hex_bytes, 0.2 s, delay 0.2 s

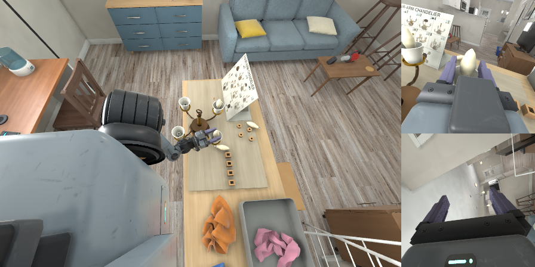R 452 241 -420, 98 -18 3, 16 95 26, 94. L 95 806 400, 92 0 38, 38 1 -92, 52. Base. Head 85 63. Camera 1802, 0 89 45, 100 0 0

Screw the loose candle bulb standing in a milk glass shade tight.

8008008008008008000007F67F780A7FD5287F6711800800800800800
